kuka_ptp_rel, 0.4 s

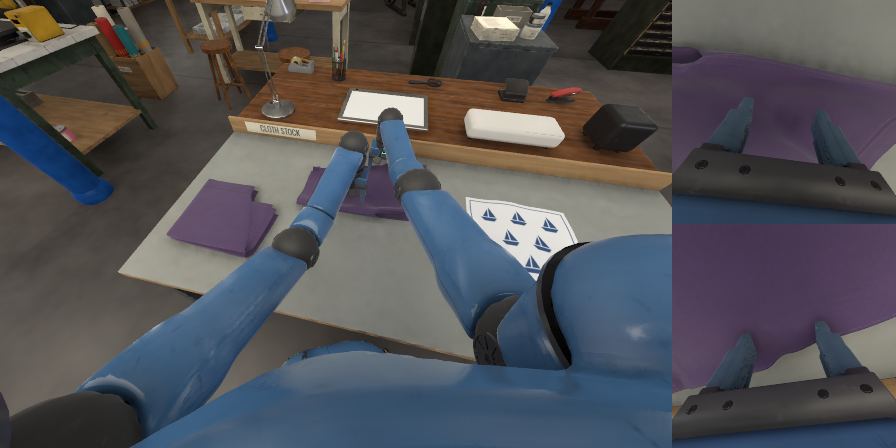R joints 9 64 30 -2 -85 15, 762 -329 843, 13 -5 -99, 41 91 1, 70. L joints -36 56 50 -1 -100 12, 616 -172 869, 10 -5 -99, 41 91 0, 69. Torso joints 546. Base. Head -11 55. Camera 100 -14 1461, 56 -11 -82, -20 -98 0

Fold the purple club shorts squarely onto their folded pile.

R: PTP_REL {A1 0.00, A2 -0.26, A3 0.32, A4 0.10, A5 -0.01, A6 0.04}
R: GRIP(67.6)
L: PTP_REL {A1 -0.02, A2 -0.07, A3 0.18, A4 -0.02, A5 -0.09, A6 0.01}
